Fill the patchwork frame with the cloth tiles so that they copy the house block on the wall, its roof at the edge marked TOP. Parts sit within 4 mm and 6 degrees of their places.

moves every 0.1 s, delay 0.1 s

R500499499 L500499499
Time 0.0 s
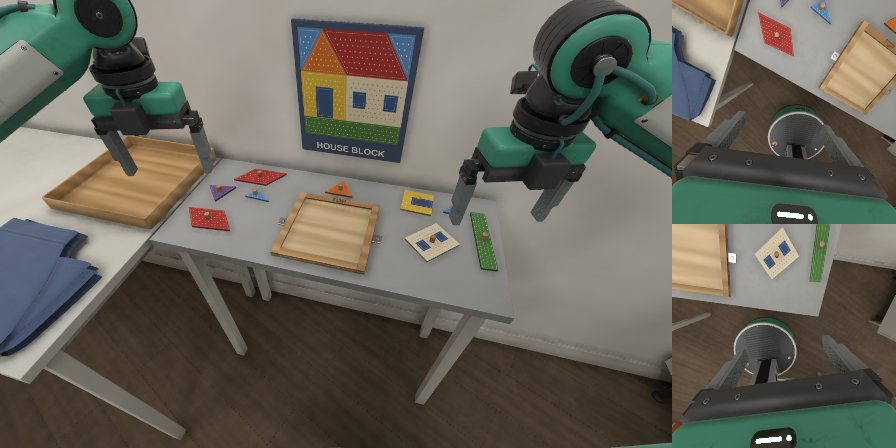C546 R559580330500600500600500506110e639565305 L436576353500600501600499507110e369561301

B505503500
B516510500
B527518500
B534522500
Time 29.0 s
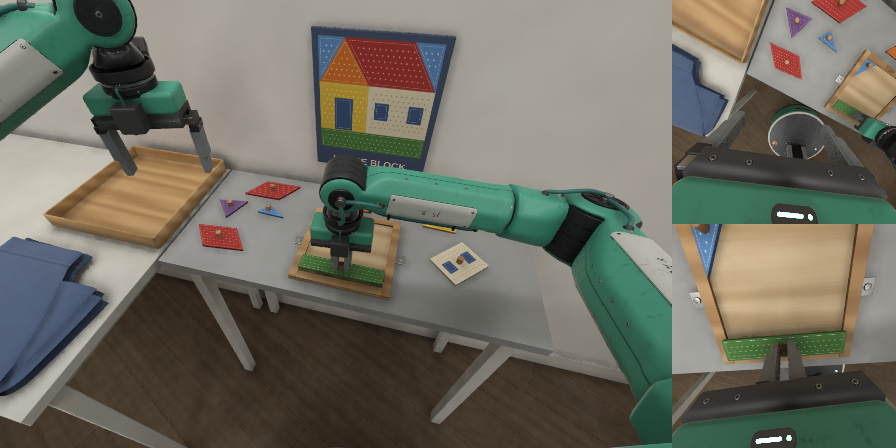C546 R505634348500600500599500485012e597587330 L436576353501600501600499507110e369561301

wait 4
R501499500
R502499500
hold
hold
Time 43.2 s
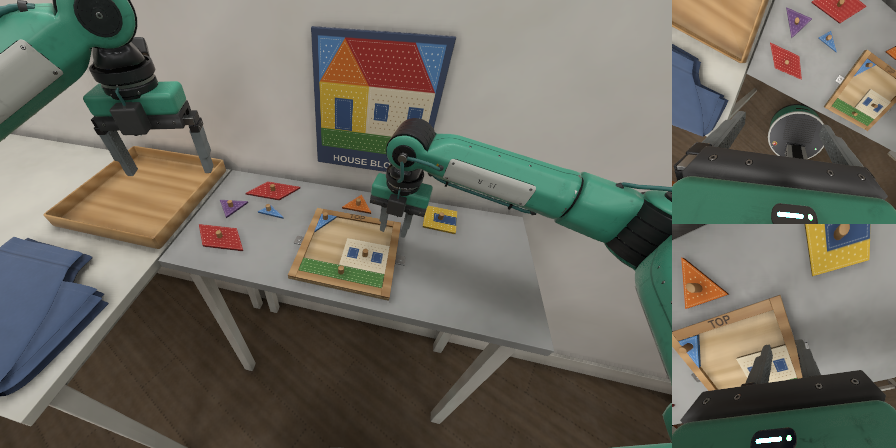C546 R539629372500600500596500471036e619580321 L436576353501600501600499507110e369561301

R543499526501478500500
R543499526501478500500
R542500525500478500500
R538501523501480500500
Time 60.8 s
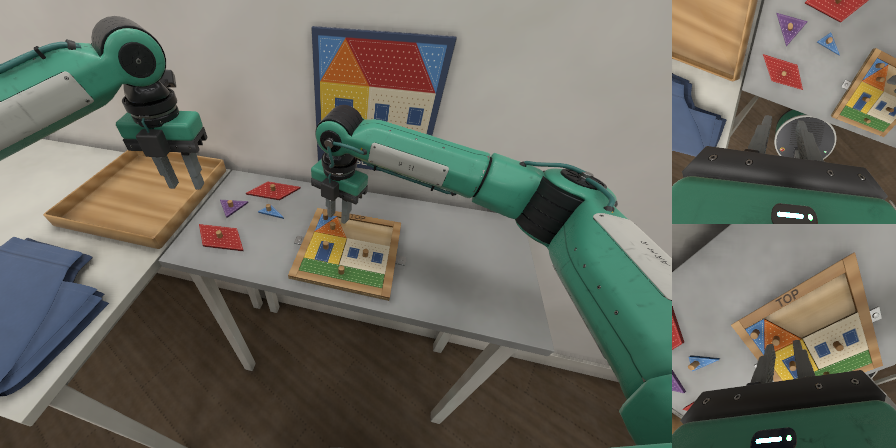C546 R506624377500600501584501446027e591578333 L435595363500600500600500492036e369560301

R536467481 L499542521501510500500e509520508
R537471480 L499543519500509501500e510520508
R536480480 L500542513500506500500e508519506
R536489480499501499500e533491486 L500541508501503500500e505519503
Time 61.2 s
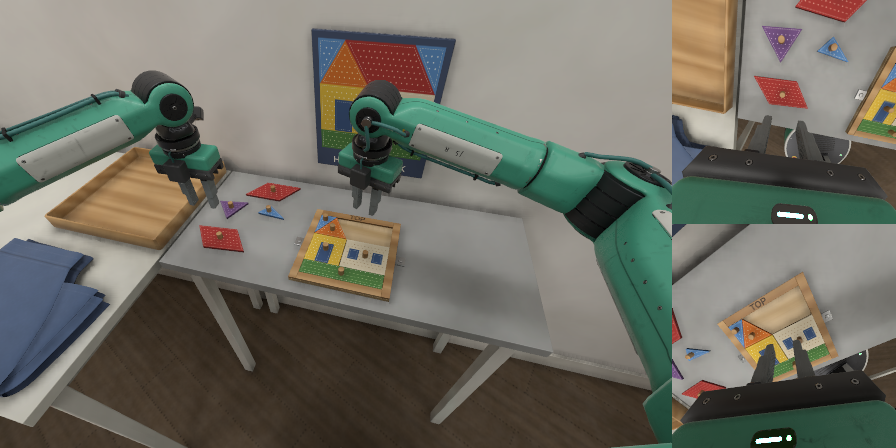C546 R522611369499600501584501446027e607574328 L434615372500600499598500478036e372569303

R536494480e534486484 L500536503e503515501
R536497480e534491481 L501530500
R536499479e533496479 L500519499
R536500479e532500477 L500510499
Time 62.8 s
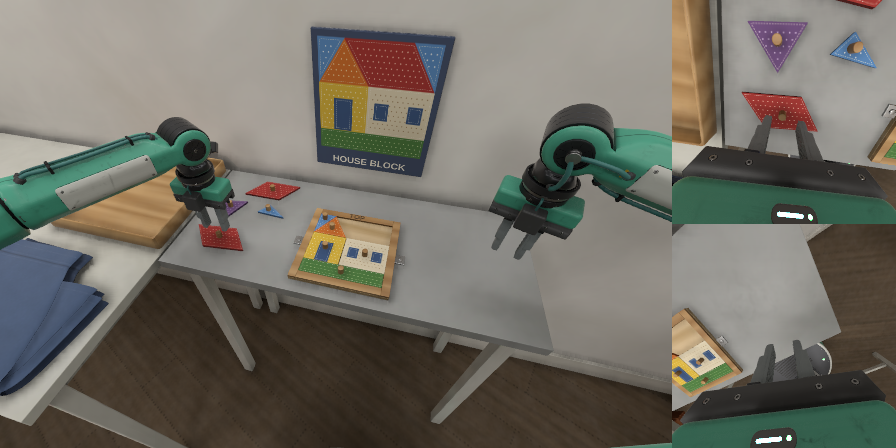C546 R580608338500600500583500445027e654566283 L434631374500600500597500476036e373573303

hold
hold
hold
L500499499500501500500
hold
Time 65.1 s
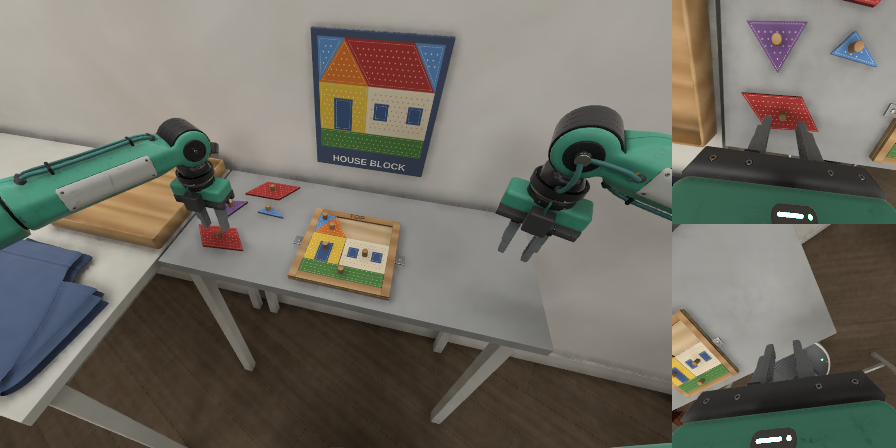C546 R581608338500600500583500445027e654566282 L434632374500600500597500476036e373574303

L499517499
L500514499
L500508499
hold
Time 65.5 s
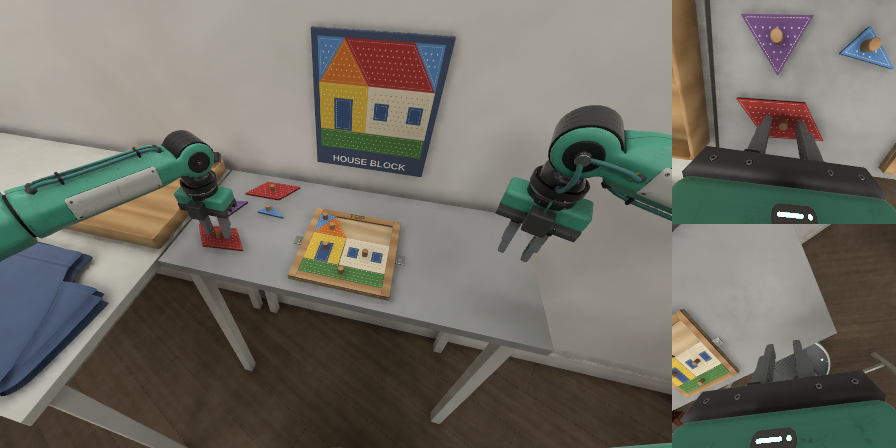C546 R581608338500600500583500445027e655566282 L434638374500600500597500476036e373576303

hold
L500499499500500499464
hold
L499500499
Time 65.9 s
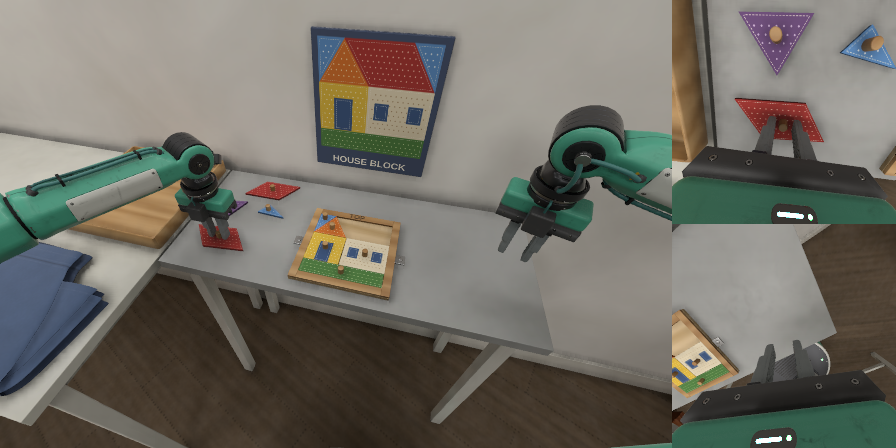C546 R581608338500600500583500445027e655566282 L434638374501600500597499476012e373577303

hold
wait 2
L500495499
L500488499
L504479500
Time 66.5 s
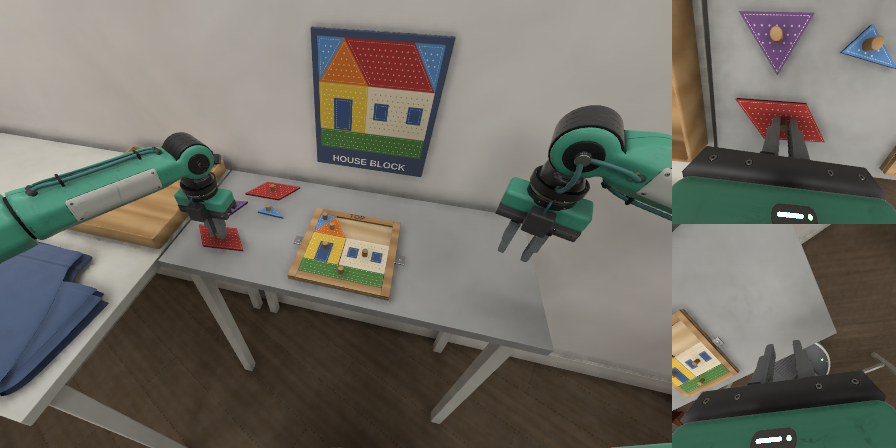C546 R581608338500600500583500445027e655566282 L434637374501600500597499476012e373576303

L510474500
L525479500
L539489501500501501500
L550496502500502501500e532498525
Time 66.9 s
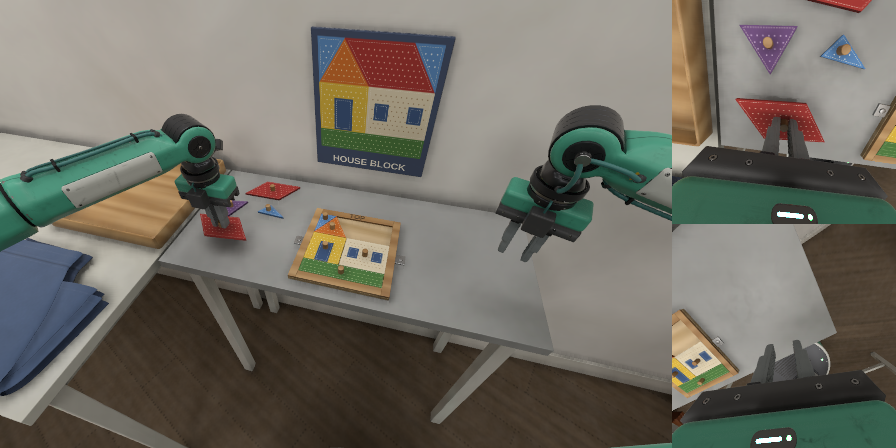C546 R581608338500600500583500445027e655566282 L439629375501600500597499476012e375574306

L554498502500502500500e536500525
L556498502501502500500e540501525
L555499501501502500500e540502522
L555499501500502500500e543502521
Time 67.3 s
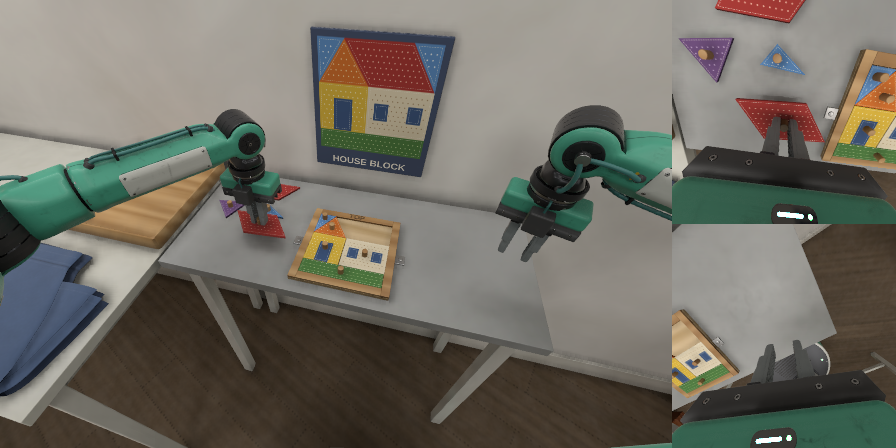C546 R581608338500600500583500445027e654566282 L466628376499600500596501472012e395574319

L555500502500502499500e545502519
L555499502501502499500e548501518
L555499502501502500500e549499515
L555499501501502500500
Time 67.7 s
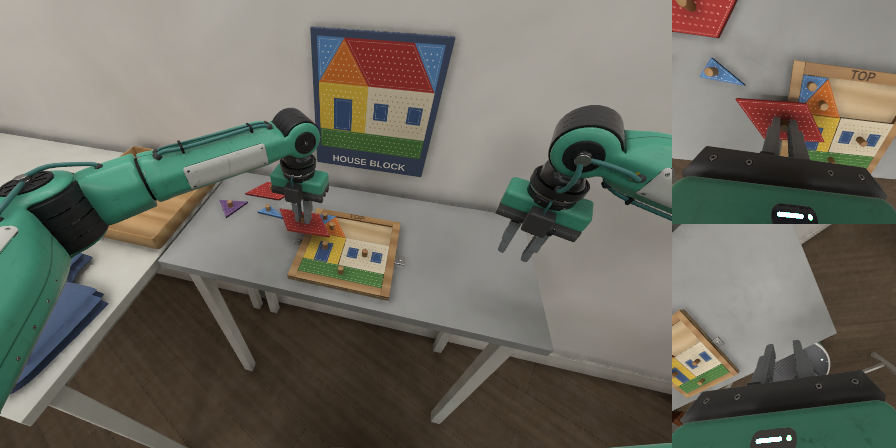C546 R580608338500600500583500445027e654566282 L490628377500600500595500470012e415574326

L554499501
L548499501500502499500
L540501501
L524506500501501500500
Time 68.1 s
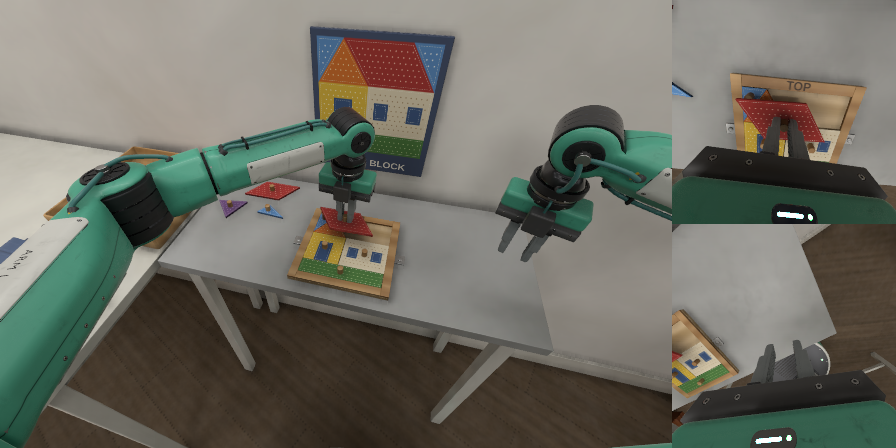C546 R580608338500600500583500445027e654566282 L513628378500600499594500467012e435574329

L510510500
L502509500
L500506499
hold
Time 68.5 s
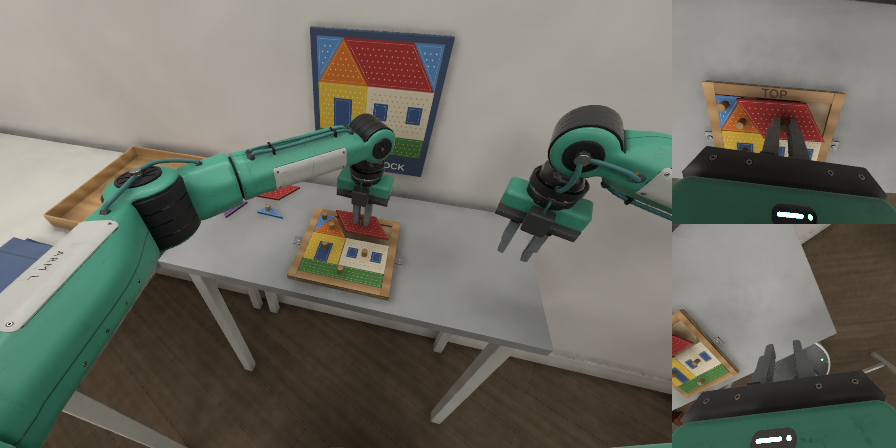C546 R580608338500600500583500445027e654566282 L518632378499600500594501466012e438576329

hold
hold
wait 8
L499499498
L499499497
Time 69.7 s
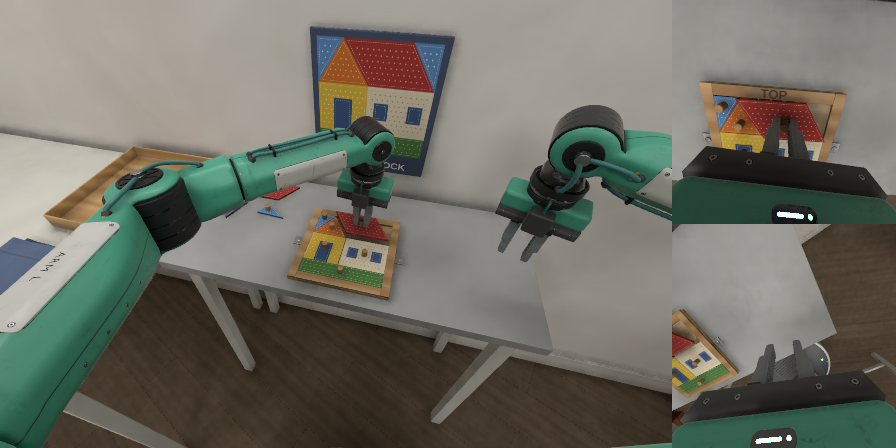C546 R580608338500600500583500445027e654566282 L518633378499600500594501466012e438576329

L499500496500501500500
L499501497
L499503498
L499505499
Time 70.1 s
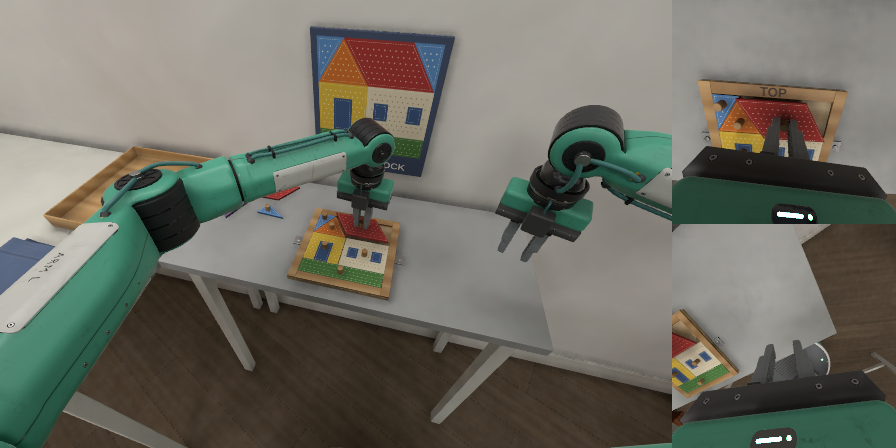C546 R580608338500600500583500445027e654566282 L518633377499600500594501465012e438577329

L499506499
L499505499e502500500
hold
L499500499
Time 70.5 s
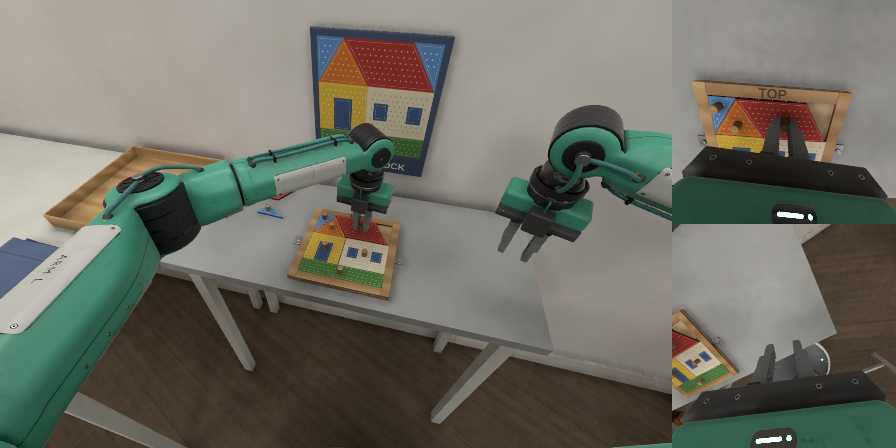C546 R580608338500600500583500445027e654566282 L518636377499600500594501465012e438577329

hold
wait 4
L499500499500500500514
hold
L499499499
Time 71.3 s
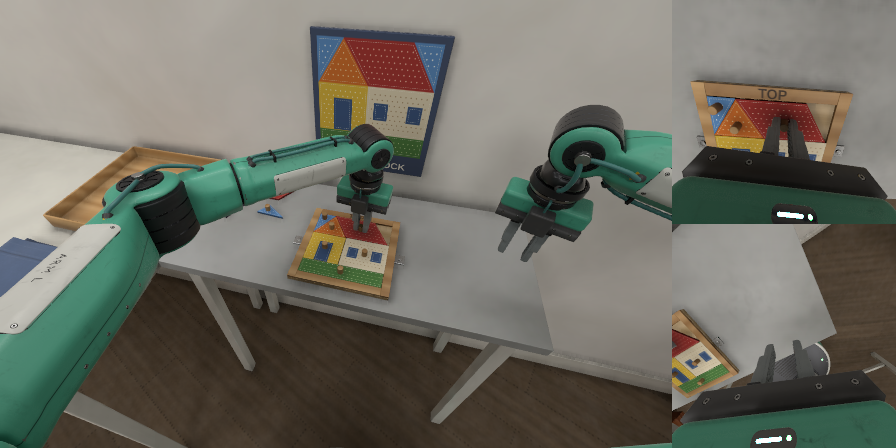C546 R580608338500600500583500445027e654566282 L518636377499600500594501466026e438578329

hold
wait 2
L499495499
L499491499500500500510
L497484499
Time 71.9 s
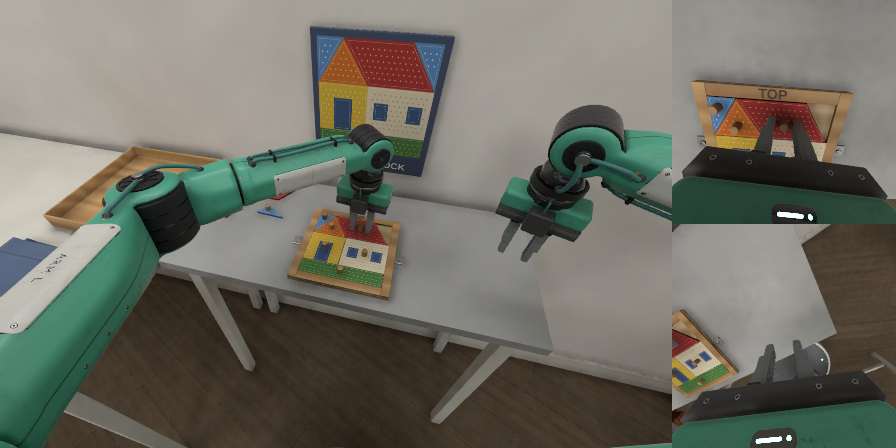C546 R580608338500600500583500445027e654566282 L518635377499600500594501465027e438577329

L493479501
L483483505
L472491508500499499500
L462496512500497499500
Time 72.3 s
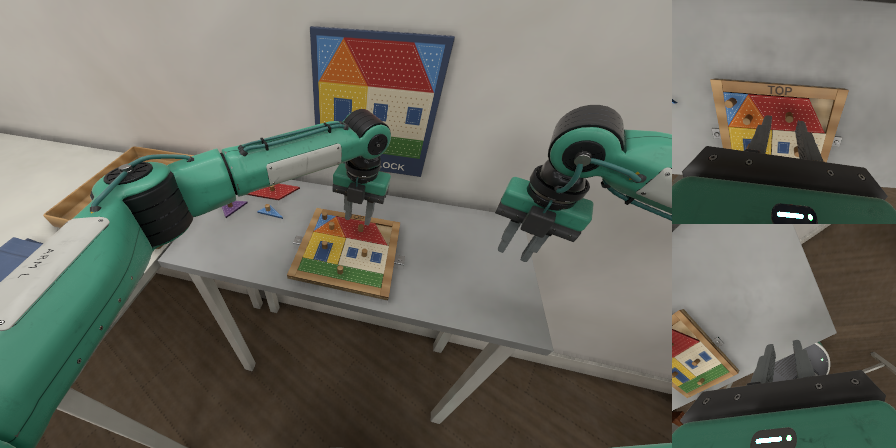C546 R580608338500600500583500445027e654566282 L512628379499600500594501466036e431574329

L455498514500497500500e471497497
L452499515500498500500e470497496
L452499515500498500500e472499495
L452499515500497500500e473498494
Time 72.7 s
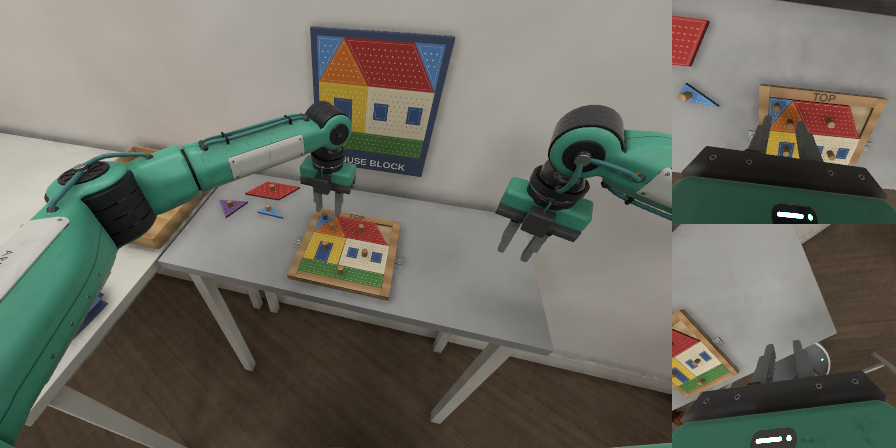C546 R580608338500600500583500445027e654566282 L493628386500600500595500469036e418573327

L452499515500497500500
L452499516500497500500
L453500515
L457502513500498500500
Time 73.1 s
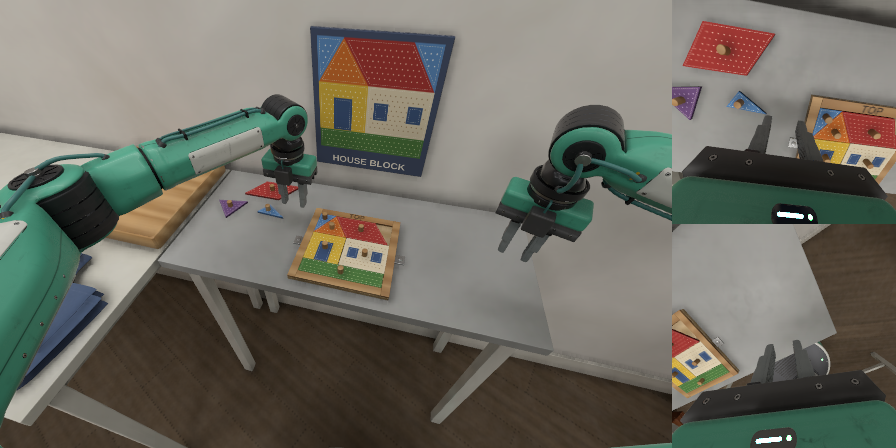C546 R580608338500600500583500445027e654566282 L472628393500600500596500473036e407573324

L463503511
L476502507501498500500
L488501503
L495501501
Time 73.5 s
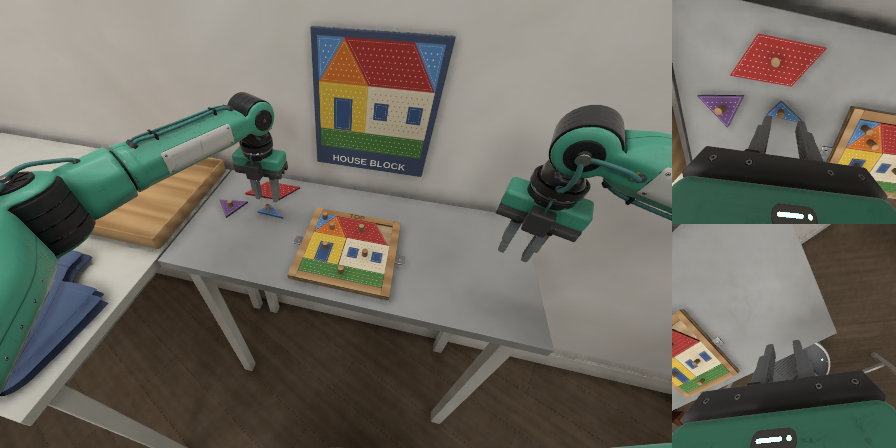C546 R581608337500600500583500445027e655566282 L459629397500600500597500476036e402573322

hold
hold
hold
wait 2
L500499498
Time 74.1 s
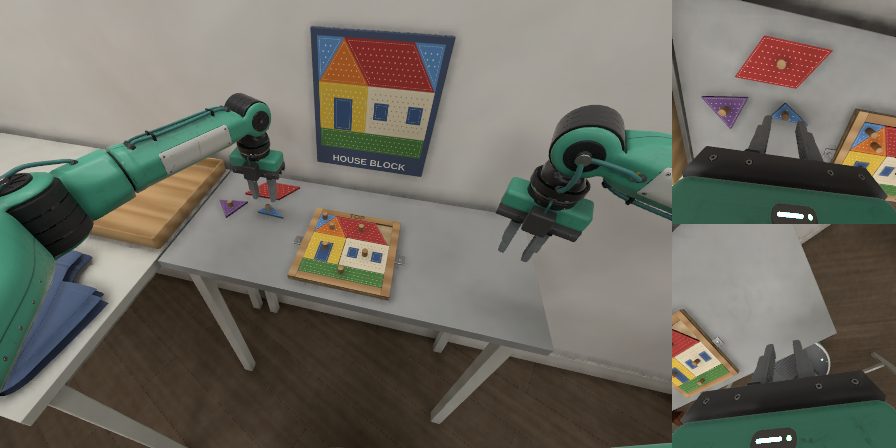C546 R581608338500600500583500445027e654566282 L458630398500600500597500476036e402574322

hold
L500499499
hold
hold
L500502499
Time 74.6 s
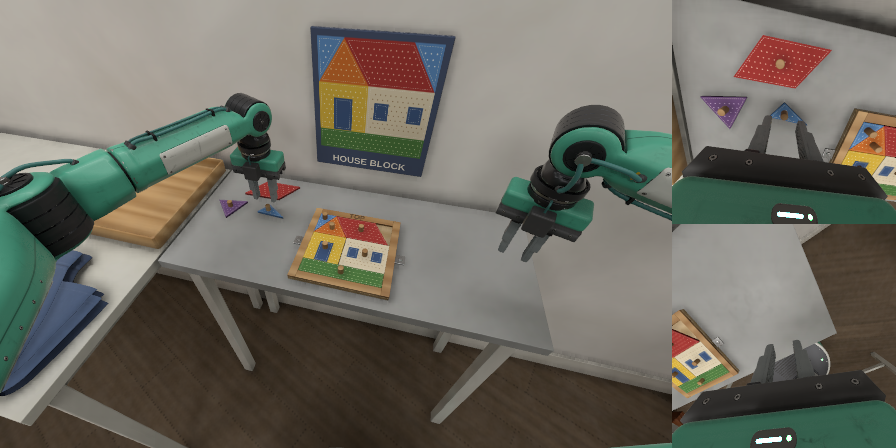C546 R580608338500600500583500445027e654566282 L459630398500600500597500476036e402574322

L500507499
L500514499499500500500
L499519498e505506501
L499515499
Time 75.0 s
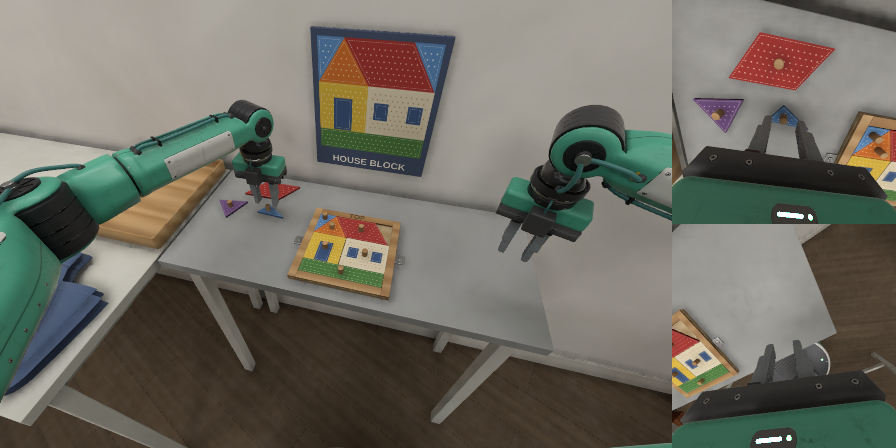C546 R580608338500600500583500445027e654566282 L459636397500600499597500476036e403576322

L499508499
L500503499
hold
hold
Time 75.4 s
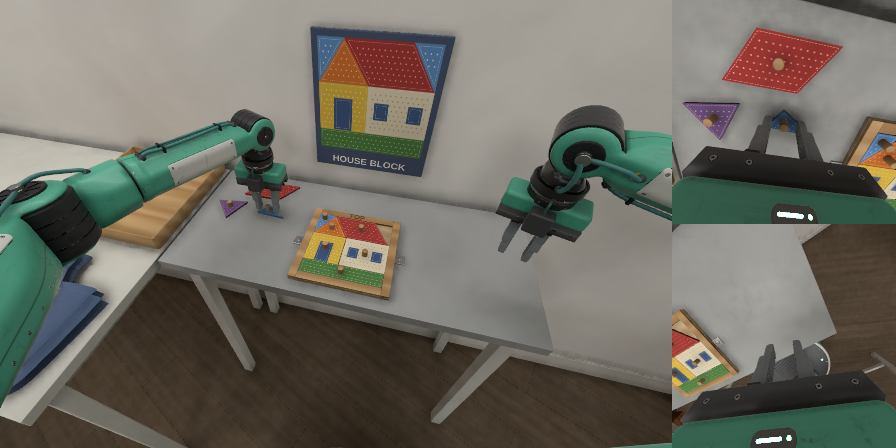C546 R580608337500600500583500445027e654566282 L459638398500600499597500476036e404577322

L499499498500500500464
hold
hold
hold
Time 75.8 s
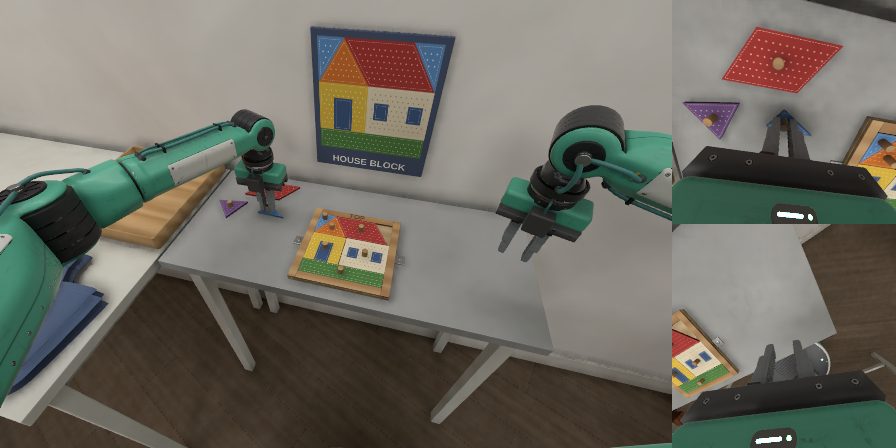C546 R580608338500600500583500445027e654566282 L459638397500600499597500476012e404577322

hold
hold
L500495499
L500489499
L501480499500501500500
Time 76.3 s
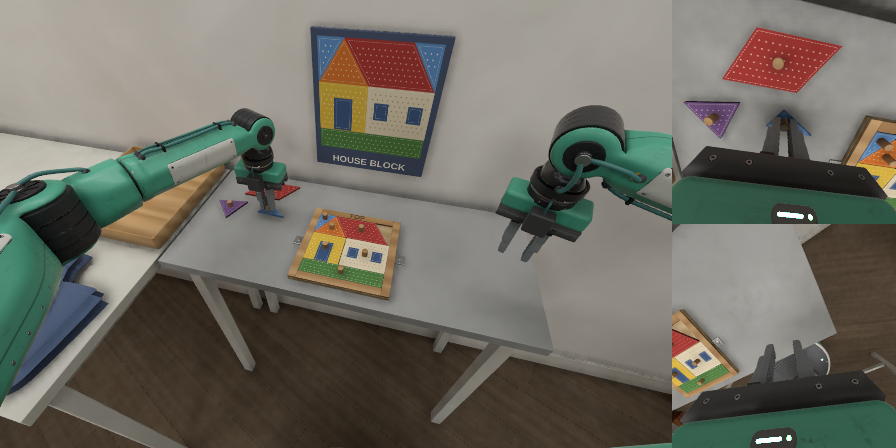C546 R581608337500600500583500445027e654566282 L459636397500600499597500476012e404576322

L504475498500502500500
L516480495500506500500
L529489491500511500500
L540494489501515500500
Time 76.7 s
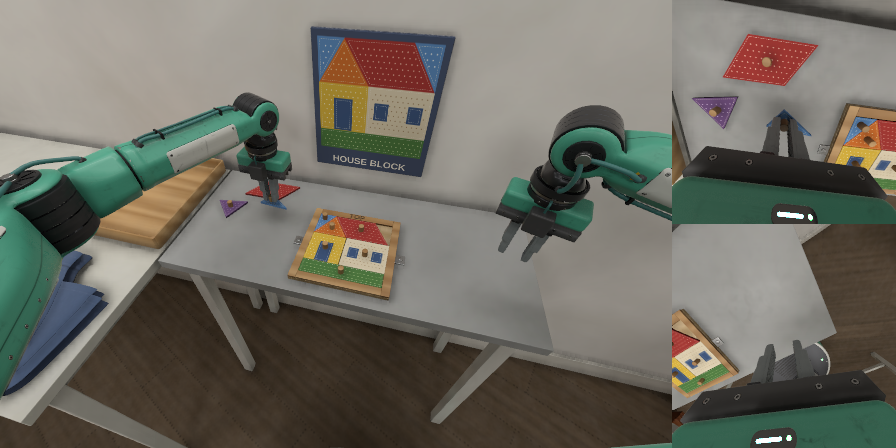C546 R581608338500600500583500445027e654566282 L467629395500600499594500467012e407573324

L547497487501518500500e527498509
L550499485500519500500e531498509
L551499485500519500500e532500507
L550500486500519499500e534500507
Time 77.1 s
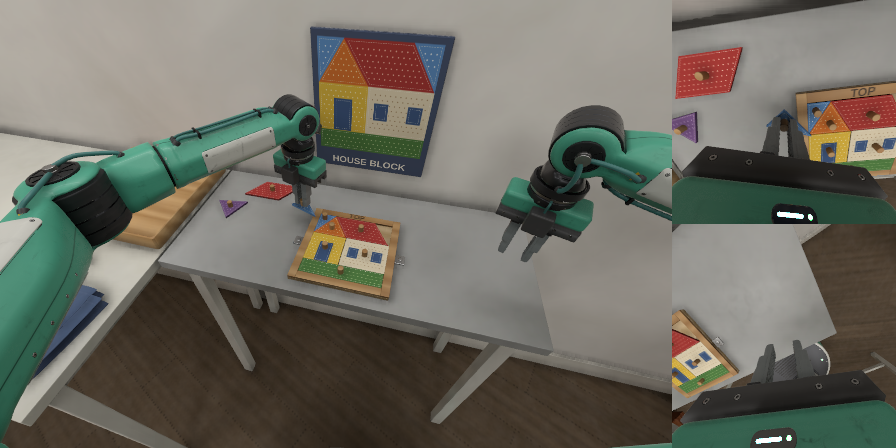C546 R580608338500600500583500445027e654566282 L488628390499600500581501442012e418572327

L550499486500519499500
L550499486500519500500
L551499485500519500500
L551499485500519499500
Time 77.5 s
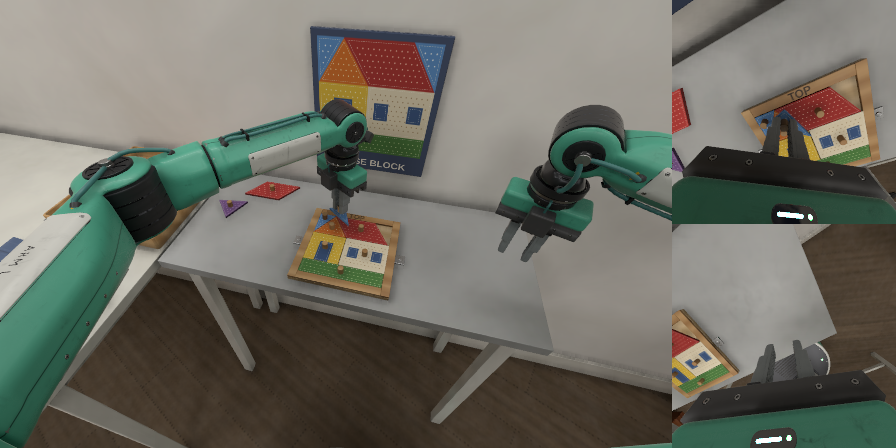C546 R580608338500600500583500445027e654566282 L511628384500600500561500421012e435572329

L549499486501518499500
L542501488501516500500e538498498
L534504490500513500500
L520509493500508499500
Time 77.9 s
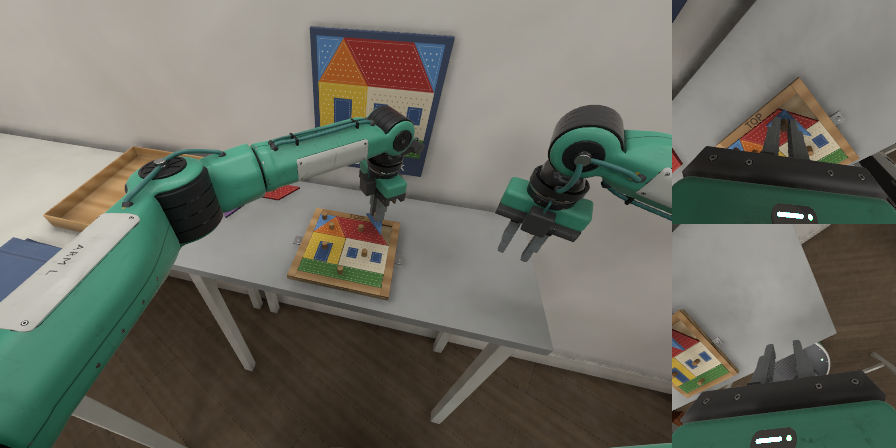C546 R580608338500600500583500445027e654566282 L528629379500600500541500409012e447572329

L508512496
L501510499
L500506499
hold
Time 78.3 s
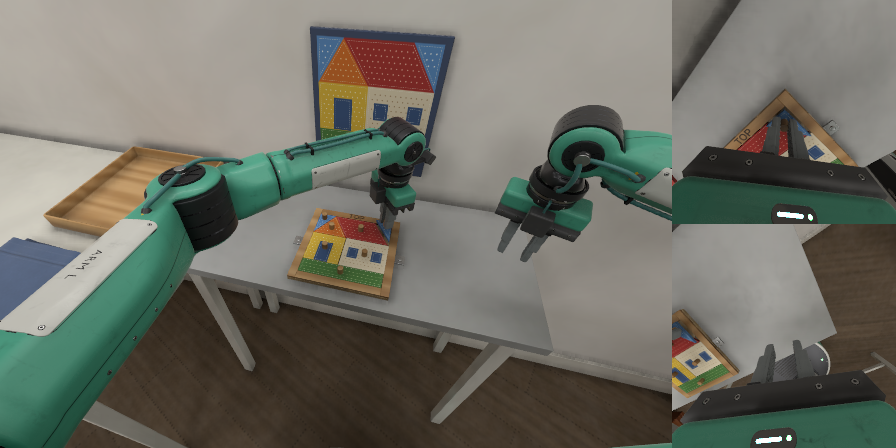C546 R580608338500600500583500445027e654566282 L532634378500600500537500407012e453575328

hold
hold
L499499499500501500500
hold
hold
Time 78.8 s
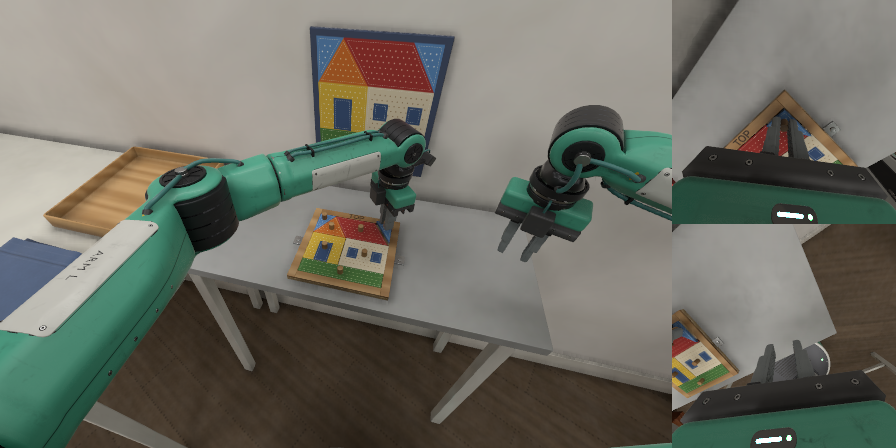C546 R580608338500600500583500445027e654566282 L533634378500600500536500407012e453575328

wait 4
L498500499
L498501499
L499502499
L499503499
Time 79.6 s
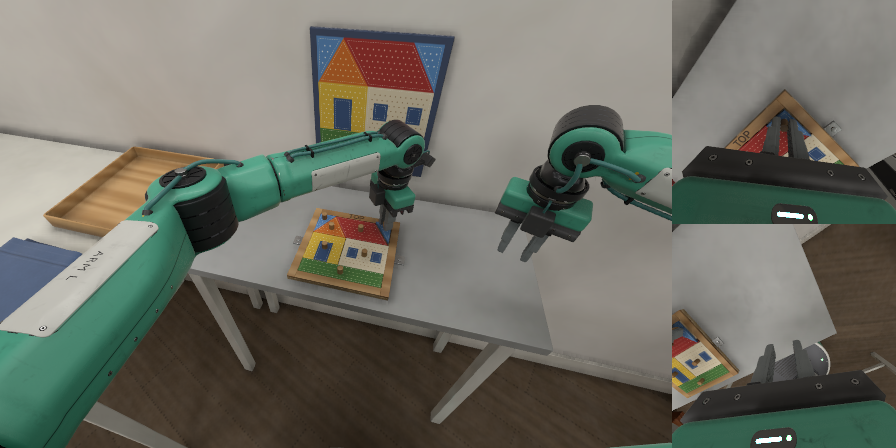C546 R580608338500600500583500445027e654566282 L532635378500600500536500407012e453575328

L499504499
L499502499
L500501499
hold
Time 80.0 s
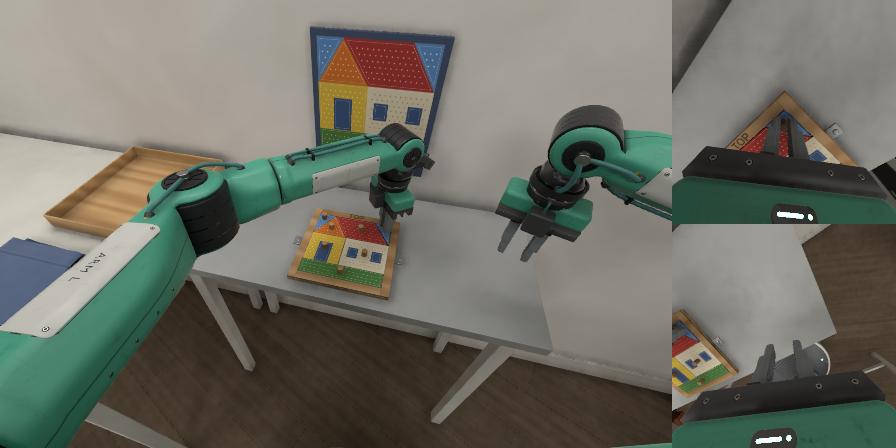C546 R580608338500600500583500445027e654566282 L532636378500600500536500407012e453576328

hold
hold
L499499499500500500514
hold
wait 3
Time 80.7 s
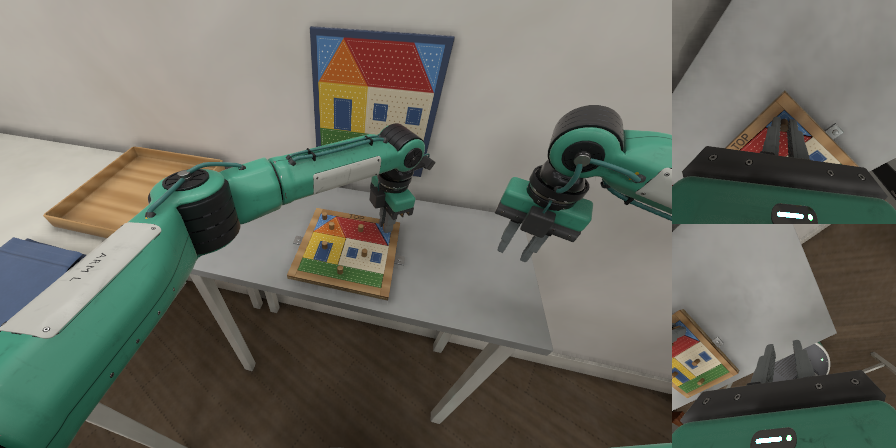C546 R580608338500600500583500445027e654566282 L532636378500600500536500407022e453576328

hold
L499499499
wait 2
L499497499
L499495499
L497488499
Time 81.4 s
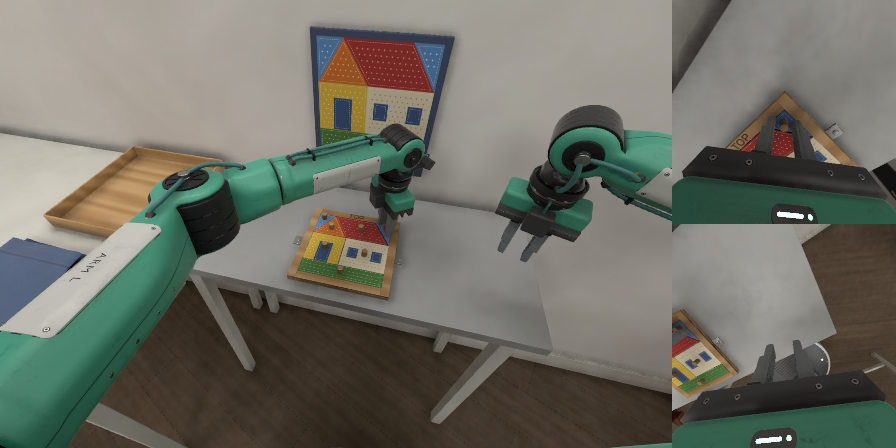C546 R580608338500600500583500445027e654566282 L532636378500600500536500407026e453576328

L495480498
L487471497
L478466496e476481504
L470464495
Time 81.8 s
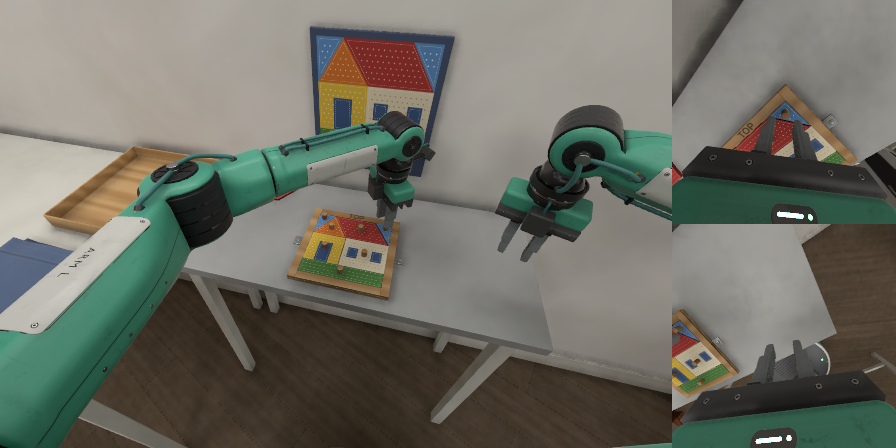C546 R580608338500600500583500445027e654566282 L528626378500600500537500407026e446570330

L463464493
L460468493
L459473493
L459482493
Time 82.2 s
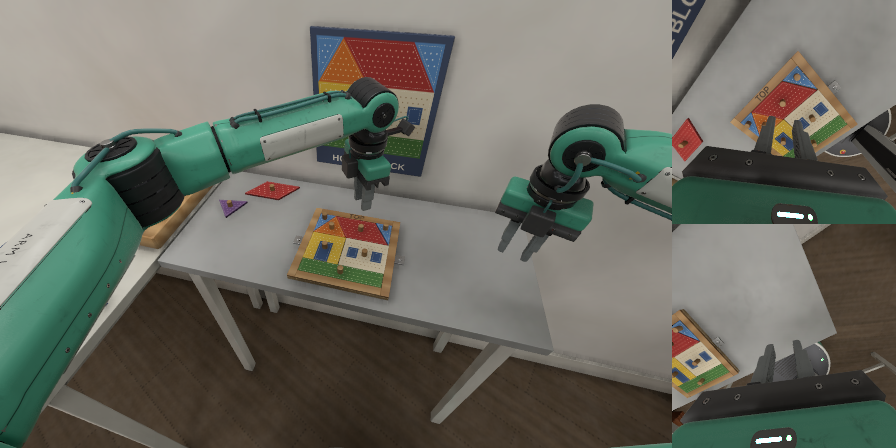C546 R580608338500600500583500445027e654566282 L515613376500600501536501407026e433565330

L459490494e462495494
Re501498500 L459496493
L459498493
L458499493
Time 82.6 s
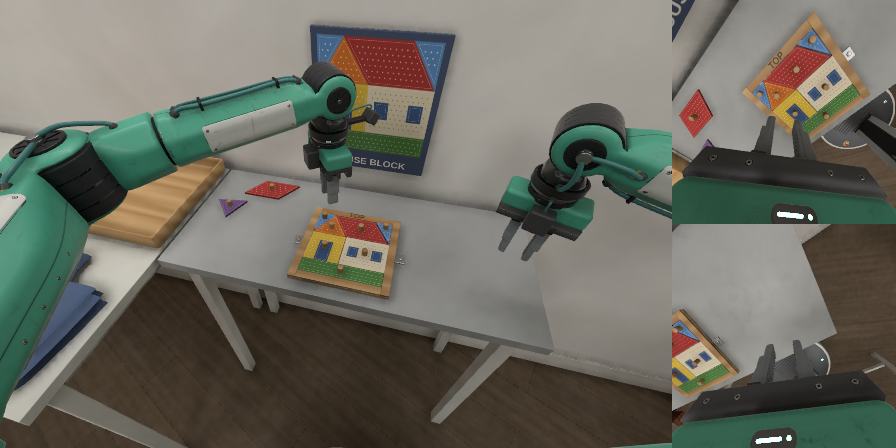C546 R580608338500600500583500445027e654565282 L495607373500600501536501407026e412562326

R499499499 L458500493
L459500493
L460499493
L460499493
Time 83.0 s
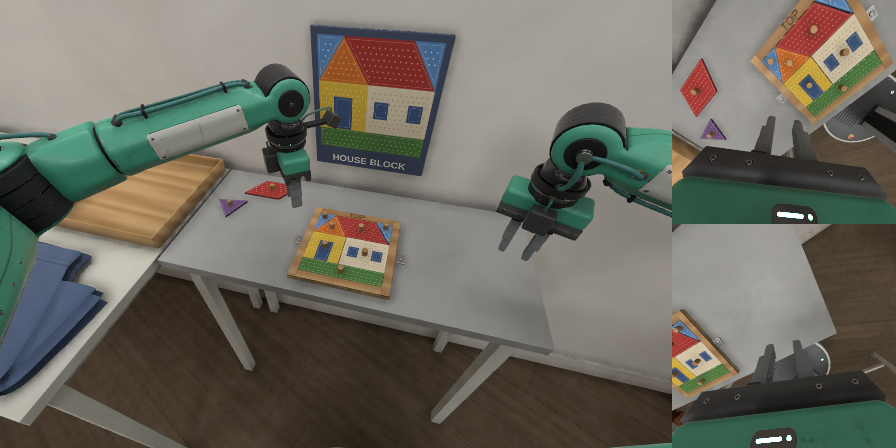C546 R580608338500600500583500445027e654565282 L477608370500600501536500407026e396564320

L461499494
L467499495e476499486
L475499495e482496489
L484500497e489499493
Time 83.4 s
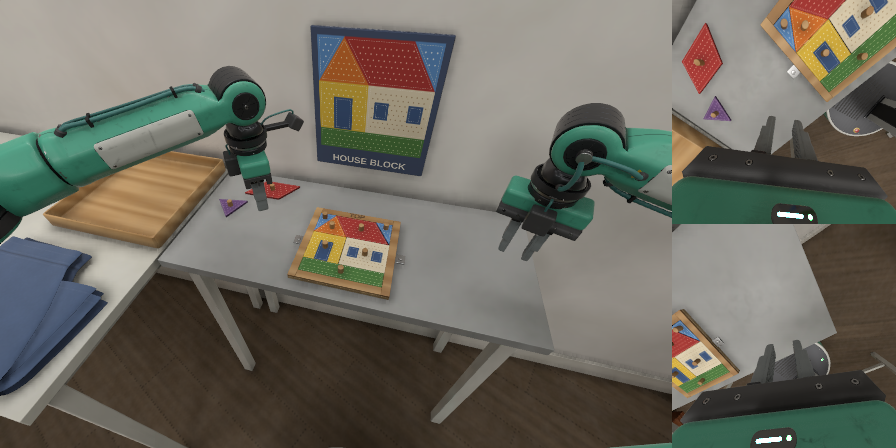C546 R581608338500600500583500445027e655565282 L462608368500600501537500407026e385564314

L492500498
hold
hold
hold
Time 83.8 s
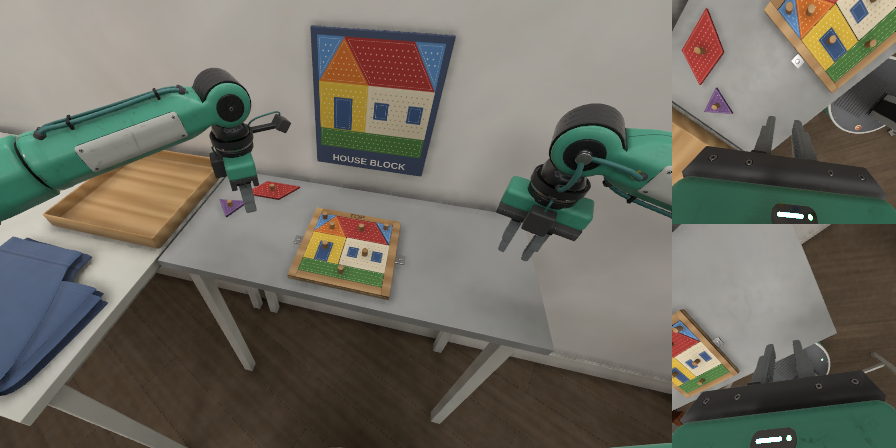C546 R581608338500600500583500445027e654565282 L459608368500600500536500407026e383564313

hold
hold
hold
hold
